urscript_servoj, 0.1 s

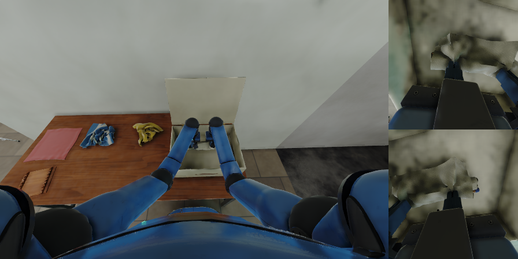R joints -9 19 83 0 -103 10, 548 -141 101, 0 0 -100, -1 -100 0, 2. L joints -26 27 71 0 -98 25, 548 -11 101, 0 0 -100, -1 -100 0, 2. Torso joints 756. Base. Camera 104 -3 874, 60 -2 -80, -4 -100 0
servoj([-0.1590, 0.3396, 1.4528, 0.0004, -1.7911, 0.1674]) # right
rq_move(249) # right
servoj([-0.4498, 0.4757, 1.2406, 0.0027, -1.7125, 0.4429]) # left
rq_move(250) # left
set_torso([0.756])
set_base([0.000, 0.000, 0.0000])

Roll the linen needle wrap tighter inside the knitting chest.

servoj([-0.1593, 0.3366, 1.4532, 0.0004, -1.7881, 0.1675]) # right
rq_move(248) # right
servoj([-0.4502, 0.4740, 1.2384, 0.0027, -1.7087, 0.4434]) # left
rq_move(255) # left
set_torso([0.760])
set_base([0.000, 0.000, -0.0001])
